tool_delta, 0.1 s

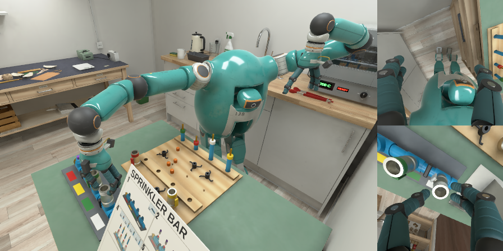R -255 494 424, -1 100 0, 97 1 -25, 38, tips 0 -28 145, 12 27 147, -12 27 147. L 460 305 775, 0 100 0, -94 0 -34, 126, tips 0 75 145, 12 -74 147, -12 -74 147. Base. Camera 635, 1 53 84, 100 -2 0

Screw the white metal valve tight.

R500500500500500447499t500500500i500500500m500500500 L500500500
